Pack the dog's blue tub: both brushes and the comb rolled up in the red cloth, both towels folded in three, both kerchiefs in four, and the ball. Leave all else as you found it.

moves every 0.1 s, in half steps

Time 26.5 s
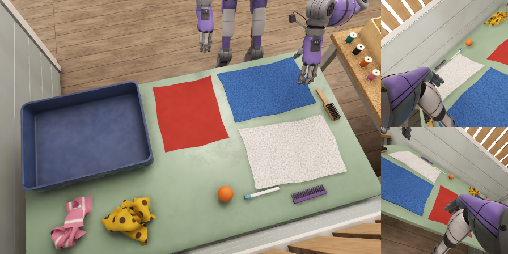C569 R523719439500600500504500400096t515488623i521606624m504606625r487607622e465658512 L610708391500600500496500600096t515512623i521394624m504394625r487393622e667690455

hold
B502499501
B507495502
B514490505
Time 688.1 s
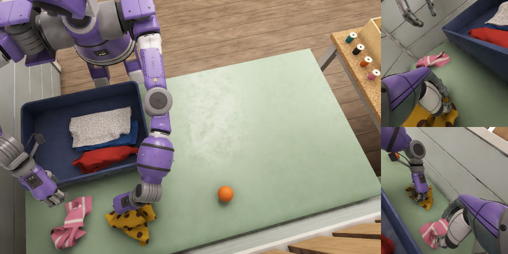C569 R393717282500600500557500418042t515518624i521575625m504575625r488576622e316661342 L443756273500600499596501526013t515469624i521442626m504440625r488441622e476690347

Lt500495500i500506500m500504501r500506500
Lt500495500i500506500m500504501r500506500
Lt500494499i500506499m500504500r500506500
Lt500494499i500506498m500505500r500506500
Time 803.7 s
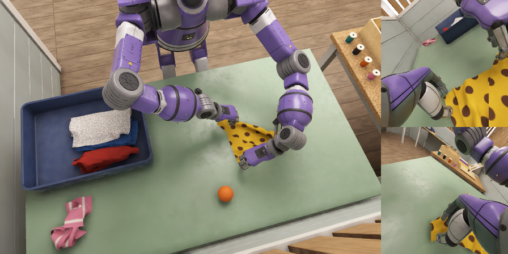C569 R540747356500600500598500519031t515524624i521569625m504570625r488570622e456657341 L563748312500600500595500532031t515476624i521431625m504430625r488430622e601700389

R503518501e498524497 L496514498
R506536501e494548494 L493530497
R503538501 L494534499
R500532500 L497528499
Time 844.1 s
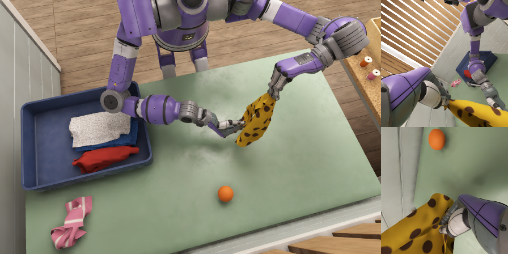C569 R555730342598486515519586453000t514541625i520550626m503547625r487547621e432722368 L564662341470587460593535506000t514456624i523449626m503452626r488453621e623678408

hold
R492496498491500501500
R482494498482500502500
R477492498479500505500t504526489
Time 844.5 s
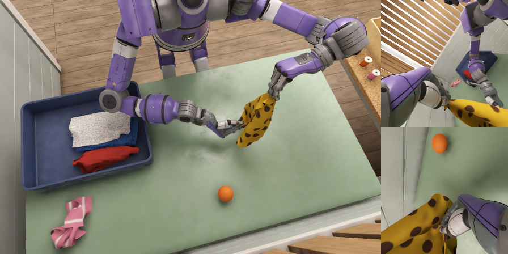C569 R553729342598488516518583448000t514541625i520550625m503547626r487547621e430721368 L564662341470587460593535506000t514456624i523449626m503452626r488453621e623678408

R479492497479500505500
R479494497481500503500
R476494497481500503500
R476492497478500503500
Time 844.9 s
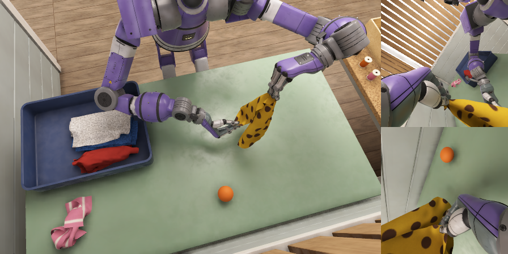C569 R548728341598494517516575436000t514542624i520550625m503547626r487547621e426720370 L564662341470587460593536506000t514456624i523449626m503452626r488453621e623678408

R478492496478500503500
R479492497481500503500
R480494499481500503500
R487496499
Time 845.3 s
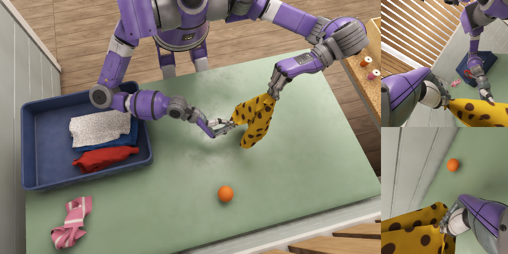C569 R543726341598499517514564424000t513542625i520550625m503547626r487547621e421719372 L564662341470587460593535506000t514456624i523449626m503452626r488453621e623678408

R496498498496500501500
hold
hold
hold
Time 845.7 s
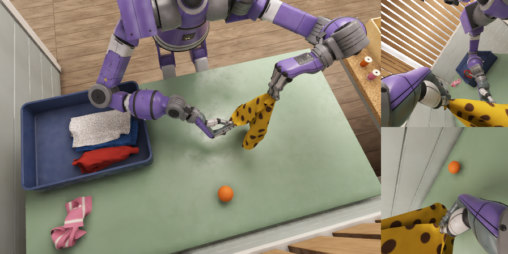C569 R542726341598500517514562423000t513542625i520550625m503547626r487547621e421719372 L564662341470587460593535507000t514456624i523449626m503452626r488453621e623678408

hold
hold
hold
hold
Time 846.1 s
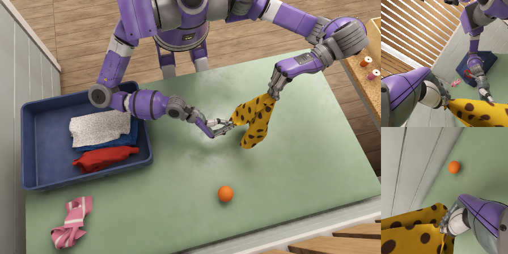C569 R542726341598500517514562423000t513542625i520550625m503547626r487547621e421719372 L564662341470587460593535506000t514456624i523449626m503452626r488453621e623678408

hold
hold
hold
hold
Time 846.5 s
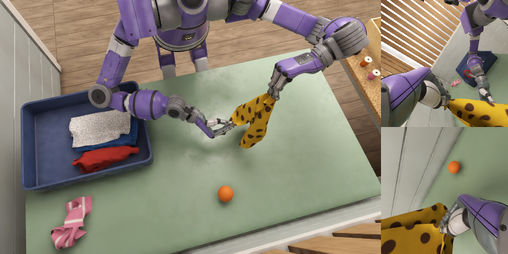C569 R542726341598500517514563423000t513542625i520550625m503547626r487547621e421719372 L564662341470587460593535506000t514456624i523449626m503452626r488453621e623678408

hold
hold
hold
hold
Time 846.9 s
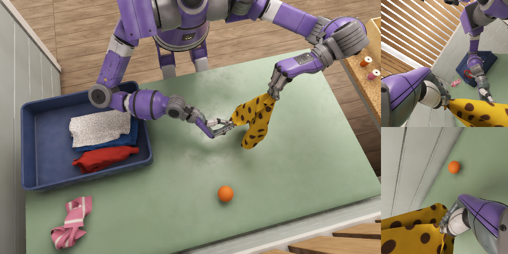C569 R542726341598500517514563423000t513542625i520550625m503547626r487547621e421719372 L564662341470587460593535506000t514456624i523449626m503452626r488453621e623678408

hold
hold
hold
R499496496491498501500 L504500499502498499500
R497490492479496502500 L510500500503496501500
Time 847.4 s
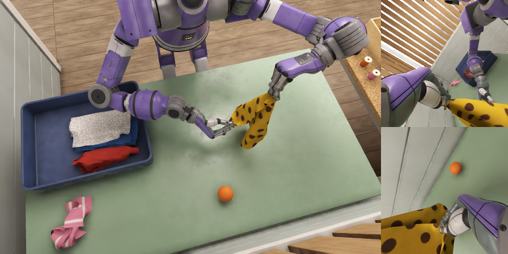C569 R542726340598501518514559420000t513542625i520550625m503548626r487547621e421719372 L565662341471587461593535508000t514456624i523449626m503452626r488453621e623678408

R495488489475494502500 L512500499504494502500
R495488489475494502500 L513500498504494502500
R497488488475496502500e494484487 L513500498504492502500
R498488489476496504500e495484486 L513500498504492502500
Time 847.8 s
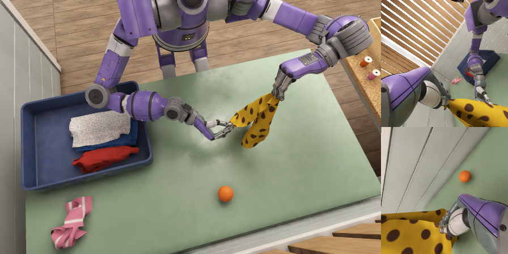C569 R541723338597507521516543411000t513542625i520550625m503548626r487547621e419716370 L568662341471588462592537514000t514456624i523449626m503452626r488453621e623677409

R498486489476494504500 L513500498504492502500
R497486488476494504500 L515500497505492504500
R495486486476494504500 L515502497507490503500
R495484486477494506500 L517502496507488503500
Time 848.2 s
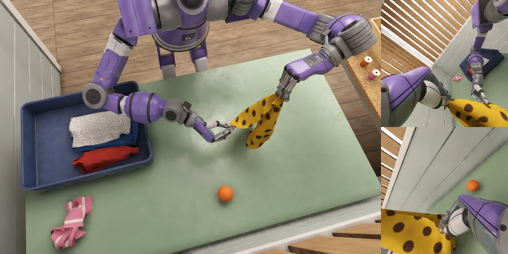C569 R541720335596515524519527406000t513542625i520549625m503548626r487547621e418713368 L571663340472589463590538521000t514456624i523449626m503452626r488453621e624677411

R497482488476494507500 L517500496505488504500
R497480485476494507500 L518500498505488504500
R496478483477494508500 L519502497507486503500
R496478483477496508500 L522502493507484503500
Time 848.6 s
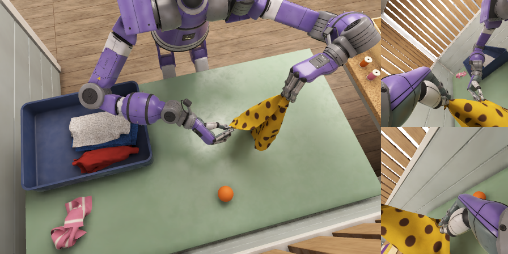C569 R540716332594525524522511403000t513542625i520549625m502548626r487547621e417707364 L575663339473590465586539532000t514456624i523449626m503452626r488453621e625677413

R498476482477496508500 L523502492508482504500
R498472479478496510500 L524502493509480503500
R498470479481496511500 L526504492509478503500
R497470481482498510500 L528504491508478504500
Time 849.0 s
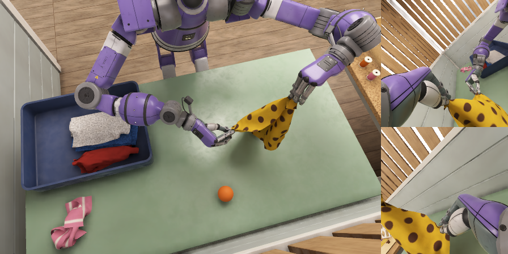C569 R539711327591535522524497403000t512542624i520549625m502548626r487547621e417701360 L581663337476591467579539548000t514456624i523449626m503452626r488453621e626676416

R498470482485500510500 L528506491509478506500
R500470483491500511500 L525506490509478503500
R499470481493500512500e504450478 L524506489508476502500
R498472482495500513500 L524508489508476502500
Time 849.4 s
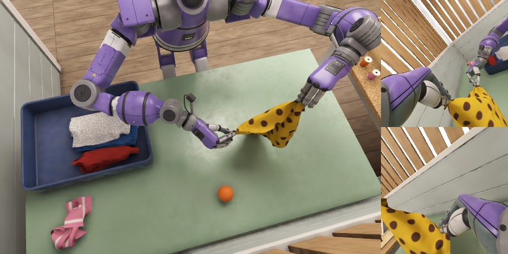C569 R539705323588544519525493403000t512542624i520549625m502548626r487547621e418692356 L587665335479593469568537563000t513455624i523449626m503452626r488453621e627675419

R499472484496500515500 L522510490508476502500
R502474484498500516500 L522512490508476502500
R502472484500500514500 L521510488508476502500
R502472484500500514500 L521510488508476502500
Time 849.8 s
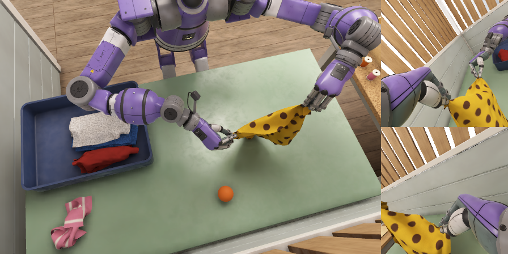C569 R538699320582554519525494403000t512542624i520549625m502548626r487547621e419682352 L591667333482594472555533577000t514455624i523449626m503452626r488453621e628674421

R502474484500500514500 L518512488507476500500
R503474486500502514500 L518512488507476500500
R503474486500502514500 L518512488507478500500
R504472485498500516500 L518514488507476500500e501492502
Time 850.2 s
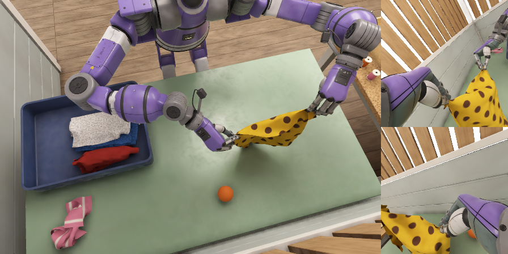C569 R539694317576562518525497403000t513542624i520549625m502548626r487547621e422674349 L596670330487596475541528587000t514454624i523449626m503451626r488453621e628674421

R506474484497500514500 L517514486507476500500e501492502
R506474484497502514500 L515514487506476501500
R506474484497502514500 L515516487506476501500
R507474486497502514500 L515516487507476500500
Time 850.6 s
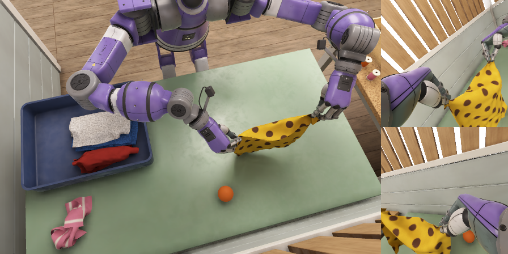C569 R540688313569570516525498403000t513542624i520549625m502548626r487547621e427667346 L600674327490597478524524594000t514454624i523449626m503451626r488453621e628673421

R508476487497500514500 L515516487507476500500
R509476484497500514500 L514516485506476498500
R509478484497502514500e529466493 L513516487506476498500
R510476486497502514500e525464495 L513518487504476499500
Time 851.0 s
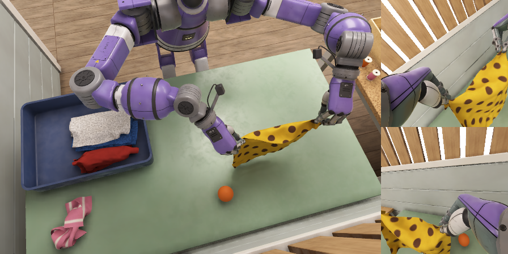C569 R541683310561578514524499403000t513542624i520549625m502548626r487547621e432661345 L603677324494598481506519598000t514454624i523449626m503451626r488453621e627673418

R510476486497502514500 L513518487504476499500
R513476487497502514500 L512520485507476500500
R513478487497502514500 L512518485507476500500
R511480488498502511500 L510518486506476498500
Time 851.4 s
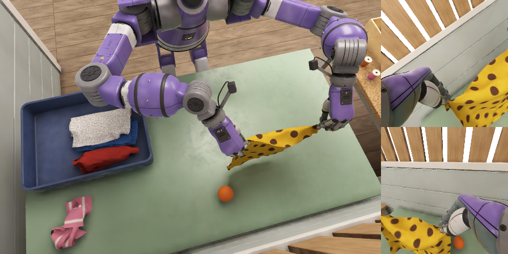C569 R544679307553584512523500403000t513542624i520549625m502548626r487547621e439654343 L606682321497599485488514598000t513454624i523449626m503451627r488453621e626673415

R507486493498500508500
L501502497500496500500
R500500500
hold
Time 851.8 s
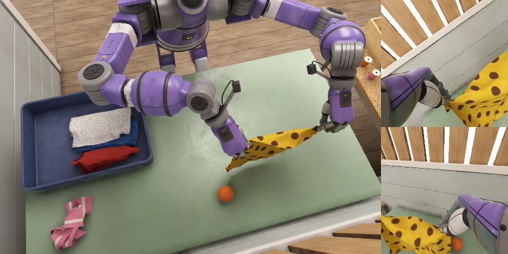C569 R544678306551585512523500403000t513542624i520549625m502548626r487547621e442653343 L606682321498599486484514598000t513454624i523449626m503451627r488453621e626673414

hold
hold
hold
hold
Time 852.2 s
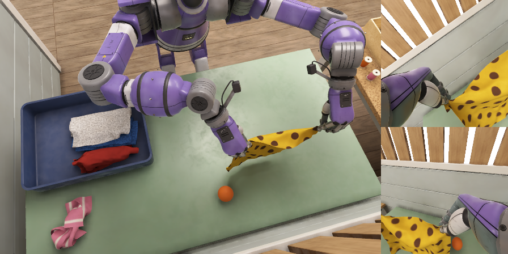C569 R544678306551585512523500403000t513542624i520549625m502548626r487547621e442653343 L606682321498599486484514598000t513454624i523449626m503451627r488453621e626673414

hold
hold
hold
hold
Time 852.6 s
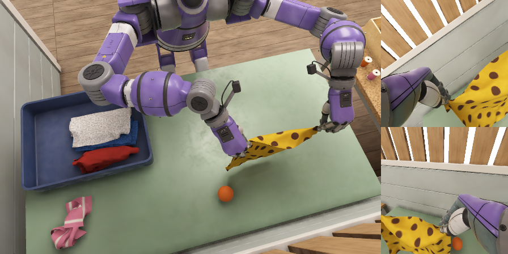C569 R544678306551585512523500403000t513542624i520549625m502548626r487547621e442653343 L606682321498599486484514598000t513454624i523449626m503451627r488453621e626673414

hold
hold
hold
hold
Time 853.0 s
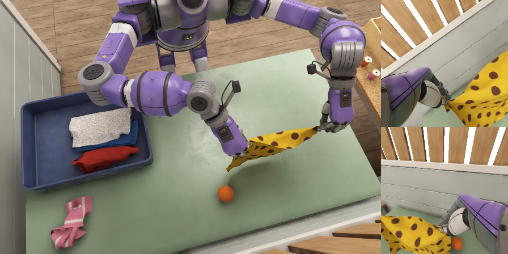C569 R544678306551585512523500403000t513542624i520549625m502548626r487547621e442653343 L606682321498599486484514598000t513454624i523449626m503451627r488453621e626673414

R506504491 L506504491502500499500
R513510484 L512506485
R515514480 L515508480503500501500
R512514482 L514506481503500501500
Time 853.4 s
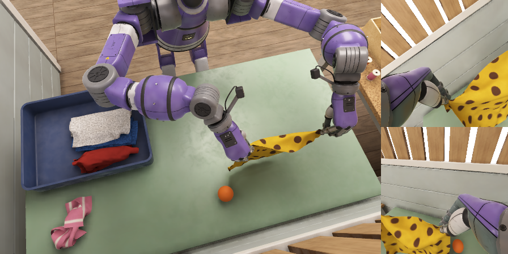C569 R547680303551585512523500403000t513542624i520549625m502548626r487547621e444654342 L608684317498599488484512598000t513454624i523449626m503451627r488453621e625673412

R510514483 L510508483503500498500
R510516486 L509510484
R504522492 L506514491
R500524500 L500518500500498500500
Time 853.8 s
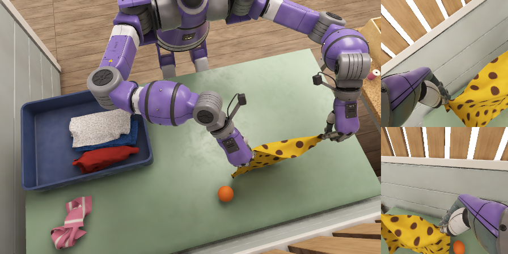C569 R548684300551585512523500403000t513542624i520549625m502548626r487547621e446656342 L610686315499599489485511598000t513454624i523449626m503451627r488453621e624674409

R492520510 L492516510
R485514517e476502504 L486516519
R481512522e475498505 L483514521
R481510522 L483512521
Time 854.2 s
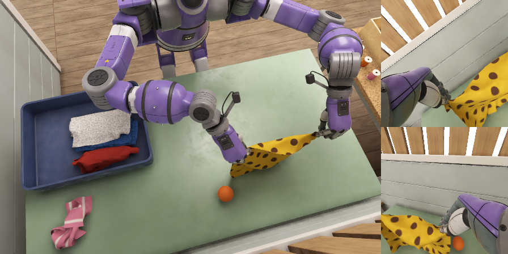C569 R545687304552585512523500403000t513542624i520549625m502548626r487547621e443657342 L607689319499599489484511598000t513454624i523449626m503451627r488453621e625676412

R483512521 L481512522
R483514521 L481512522
R481514522 L484512523503502501500
R482514524 L482514524
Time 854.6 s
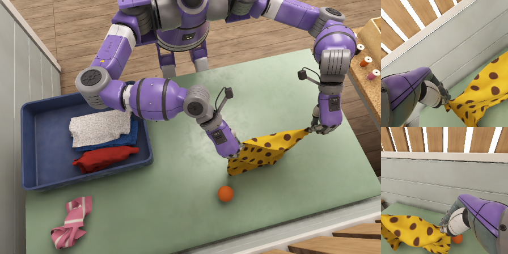C569 R541690309551585512523500403000t513542624i520549625m502548626r487547621e437658343 L603692324499599490485510598000t513454624i523449626m503451627r488453621e626676416

R481514525500498500500 L481514525501502502500
R481514525499498498500 L481514525
R481514525497496499500 L480514523501504502500
R481514525 L481514522501506502500
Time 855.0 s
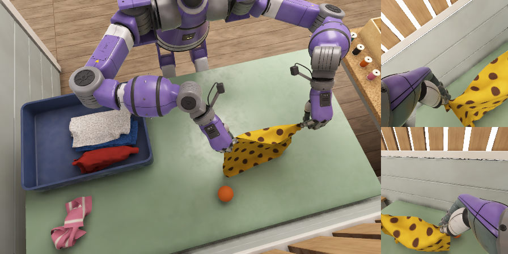C569 R537693315552585511525498403000t513542624i520549625m502548626r487547621e432661345 L599695329498599490487510599000t513454624i523449626m503451627r488453621e627677421

R481516525498496501500 L482516524499506503500
R484516526497494499500e475502510 L485516527499504503500
R485516527 L485516527502504503500
R486516526499496498500 L485516527502506503500
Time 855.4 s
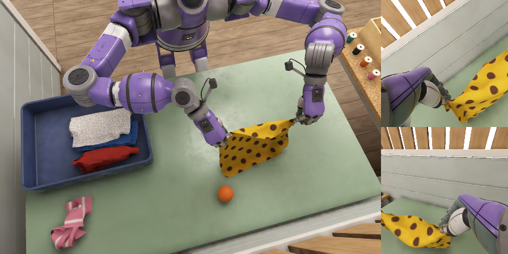C569 R533697320552585512527496404000t513542624i520549625m502548626r487547621e427662347 L595699335496599490490509599000t513454624i523449626m503451627r488453621e629677426

R486520526498496501500 L487520528
R489522529498496501500 L487522528501504502500
R489524529497496499500 L489524529503504501500
R489526529497494499500 L490526528501504502500
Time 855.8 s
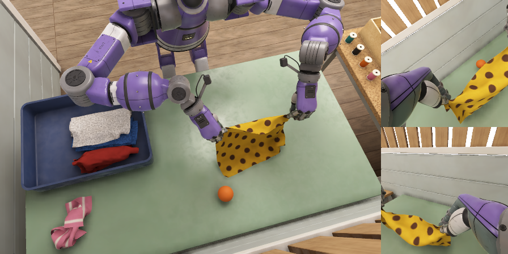C569 R531701327552585511530494405000t513542624i520549625m502548626r487547621e423665348 L593704341495599491493508599000t513454624i523449626m503451627r488453621e630677433

R489526529 L490526528502506503500
R490526528499496498500 L492526527
R492526527497496499500 L492526527501504502500
R491526526497496499500 L492526527501506502500
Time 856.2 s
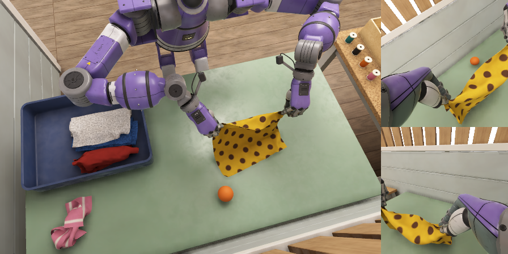C569 R529707333552585512533493406000t513542624i520549625m502548626r487547621e420669350 L591710347493599492497507600000t513454624i523449626m503451627r488453621e630675439

R492526527 L492524527501506502500
R494524526498496501500e493510504 L494524526501504502500
R495524525498496501500e492506503 L494524526501504502500
R495524525497496499500 L495524525501504502500
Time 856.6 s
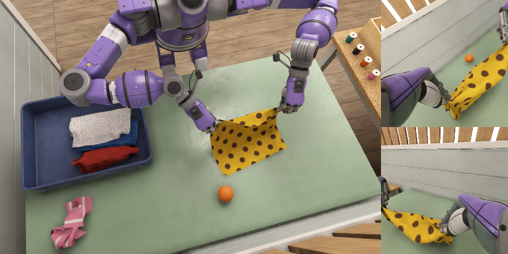C569 R527713338552585512536491407000t513542624i520549625m502548626r487547621e418672351 L589715353492599493500507600000t513454623i523450626m503451627r488453621e630672446

R494524526497496499500 L494524523503506501500
R494524523497496499500 L494522523503506501500
R494526523499494498500 L495524525503506501500
R494522523 L496522522501504502500
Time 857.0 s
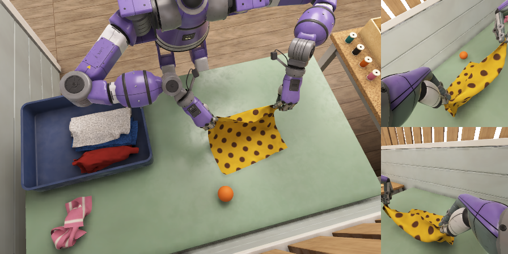C569 R526717343552585512538489408000t513542624i520549625m502548626r487547621e416676353 L588719358491600495504505600000t513454623i523450626m503451627r488453621e630670450

R496512515498498501500 L496514512501502502500
hold
hold
L500500500
R500500500
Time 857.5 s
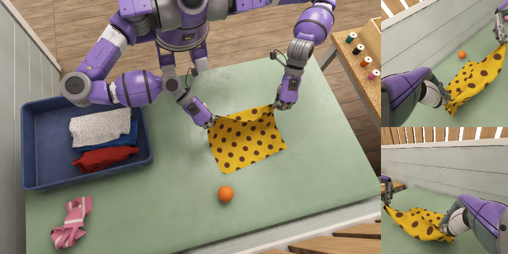C569 R526719345551585512539489409000t513542624i520549625m502548626r487547621e416677353 L588721359491599496505504600000t513454623i523450626m503451627r488453621e630669452

hold
hold
R500510490502500499500 L497512499497498499500
R502520482 L494522499495496496500
R503522476503500501500 L493524497494496494500
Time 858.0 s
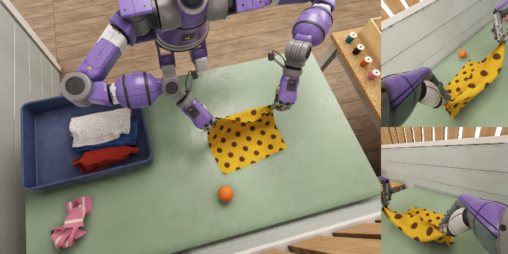C569 R526721343552585512539489409000t513542624i520549625m502548626r487547621e416678353 L587724359492599494503506600000t513454623i523450626m503451627r488453621e630669452

R505520475506502501500 L495522496492494496500
R506518474507502503500 L496520498493494497500
R506516474 L498518497493494497500
R507516471504502502500e513492491 L500516493492494496500
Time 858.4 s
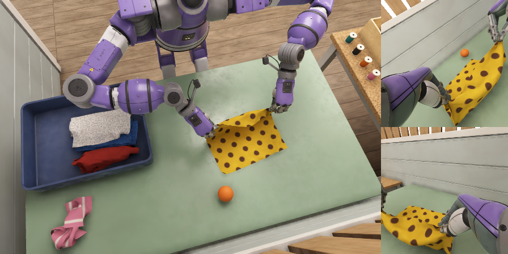C569 R527725337551585515539493408000t513543624i520549625m502548626r487547621e417679352 L586728358495599489499511599000t513454623i523450626m503451627r488453621e630671451

R508516468507502503500e515490490 L500514490492492496500
R510512464508502504500 L504510485492490496500
R513510462509502506500 L507510478492490496500
R516508463509502506500 L511508473492490496500
